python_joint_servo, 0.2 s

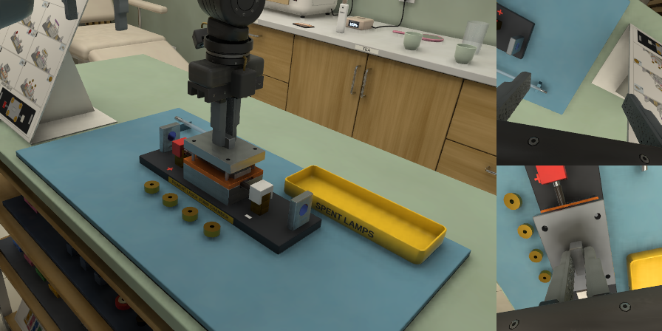R joints 112 22 -123 86 -67 22 -102, 591 -228 967, 1 0 -100, 97 -26 1, 14. L joints 121 -7 -128 54 -76 48 146, 627 70 1098, 0 0 -100, 0 100 0, 110. Torso joints 714. Camera 50 -554 1258, 78 40 -48, 49 -87 7
right.servo_j([1.955, 0.382, -2.138, 1.504, -1.174, 0.375, -1.780])
right.gripper.move(0.014)
left.servo_j([2.106, -0.121, -2.229, 0.939, -1.319, 0.845, 2.557])
left.gripper.move(0.110)
torso.move(0.714)

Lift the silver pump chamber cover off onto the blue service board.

right.servo_j([1.993, 0.373, -2.115, 1.528, -1.205, 0.403, -1.754])
right.gripper.move(0.008)
left.servo_j([2.107, -0.119, -2.226, 0.942, -1.319, 0.842, 2.558])
